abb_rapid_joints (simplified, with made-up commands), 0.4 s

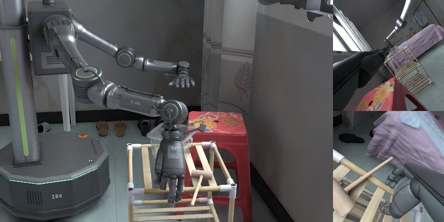R joints 7 75 46 52 -80 66, 348 -963 535, -2 27 -96, -25 -93 -26, 51, tips 18 21 148, 28 90 148, 7 91 148, -12 48 79, -25 46 71. L joints 58 -6 29 80 -89 -96, 656 -150 540, -20 -58 -79, 26 74 -62, 35, tips 66 -123 88, 32 -171 115, 6 -182 121, -21 -173 116, -48 -146 101. Torso joints 404. Camera -10 -1998 1205, 29 89 -35, 95 -30 1
T_ROB_R: MoveAbsJ [7.1,75.0,46.3,52.3,-79.7,66.1], v10, fine, tool0;
T_ROB_R: g_MoveTo 51.2;
T_ROB_R: Set_thumb [17.6,21.4,147.9];
T_ROB_R: Set_index [27.9,89.6,148.4];
T_ROB_R: Set_middle [7.4,91.2,148.4];
T_ROB_R: Set_ring [-11.5,47.8,78.7];
T_ROB_R: Set_little [-25.3,46.3,70.8];
T_ROB_L: MoveAbsJ [58.1,-5.7,29.4,79.7,-88.8,-96.4], v10, fine, tool0;
T_ROB_L: g_MoveTo 35.3;
T_ROB_L: Set_thumb [65.8,-123.4,88.3];
T_ROB_L: Set_index [32.1,-170.7,115.1];
T_ROB_L: Set_middle [5.5,-182.3,121.1];
T_ROB_L: Set_ring [-20.9,-172.5,116.1];
T_ROB_L: Set_little [-47.6,-146.1,100.8];
Set_torso [403.6];

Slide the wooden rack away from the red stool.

T_ROB_R: MoveAbsJ [7.0,77.4,46.8,53.4,-80.8,65.7], v60, fine, tool0;
T_ROB_R: g_MoveTo 52.4;
T_ROB_R: Set_thumb [17.8,20.5,147.9];
T_ROB_R: Set_index [28.0,90.6,149.6];
T_ROB_R: Set_middle [7.4,91.2,149.3];
T_ROB_R: Set_ring [-11.6,47.8,78.9];
T_ROB_R: Set_little [-25.0,46.3,70.7];
T_ROB_L: g_MoveTo 35.7;
T_ROB_L: Set_thumb [65.7,-123.3,88.3];
T_ROB_L: Set_index [32.0,-171.0,114.4];
T_ROB_L: Set_middle [5.0,-183.0,120.9];
T_ROB_L: Set_ring [-20.8,-172.0,116.7];
T_ROB_L: Set_little [-47.2,-146.5,101.1];
